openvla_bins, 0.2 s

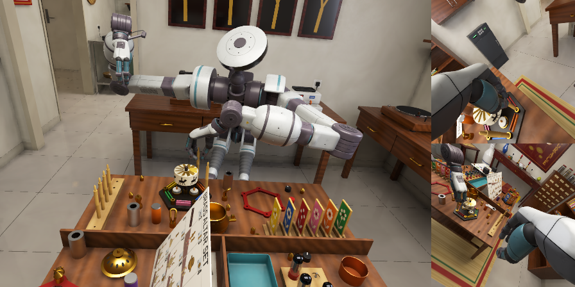R -407 -290 1232, -8 89 44, 13 45 -88, 24, tips 21 35 153, 30 80 155, 6 81 154. L -67 54 1159, -10 89 45, 96 20 -19, 0, tips 23 -51 152, 30 -68 152, 6 -72 152. Base. Camera 1475, 8 -89 -44

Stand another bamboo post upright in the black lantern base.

128 128 128 128 128 128 52 128 128 128 128 128 128 128 128 128 128 129 129 128 128 129 0 128 128 128 128 128 128 128 128 128 128 128 128
